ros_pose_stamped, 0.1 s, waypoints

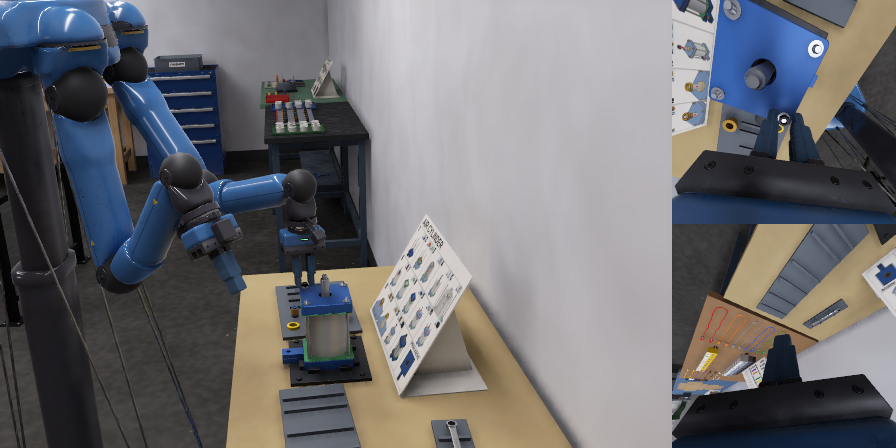R 383 -469 333, 40 -33 -86, 64 77 0, 0. L 504 -127 191, 0 0 -100, -97 -23 0, 19. Base. Camera 504 -1656 843, 5 95 -32, 100 -6 -3
right_pose: {position: {x: 0.3831, y: -0.4687, z: 0.3325}, orientation: {x: 0.328, y: 0.906, z: -0.089, w: 0.250}}
right_gripper: {position: 0.0000}
left_pose: {position: {x: 0.5036, y: -0.1272, z: 0.1911}, orientation: {x: -0.784, y: 0.621, z: 0.000, w: 0.000}}
left_gripper: {position: 0.0191}
base: {forward: 0.0000, left: 0.0000, turn_left: 0.000}

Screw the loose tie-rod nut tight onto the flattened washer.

right_pose: {position: {x: 0.3830, y: -0.4685, z: 0.3326}, orientation: {x: 0.326, y: 0.907, z: -0.090, w: 0.250}}
right_gripper: {position: 0.0002}
left_pose: {position: {x: 0.5040, y: -0.1270, z: 0.1906}, orientation: {x: -0.780, y: 0.625, z: -0.001, w: 0.001}}
left_gripper: {position: 0.0081}
base: {forward: 0.0000, left: 0.0004, turn_left: 0.001}
